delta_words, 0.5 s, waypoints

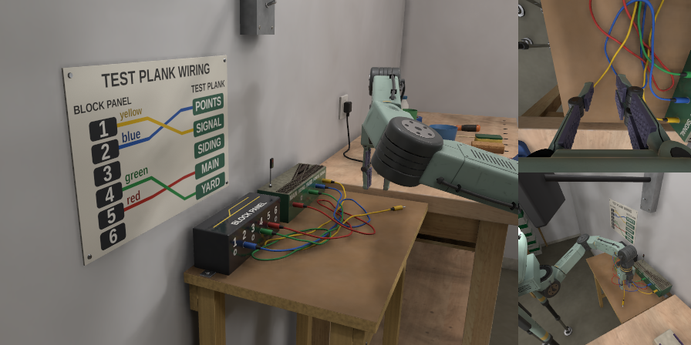R 295 355 1132, 0 100 0, -91 0 42, 34. Base. Camera 1304, 0 28 96, 100 0 0

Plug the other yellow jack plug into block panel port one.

R right 53 down 12 away 15 cw 27 B500500500
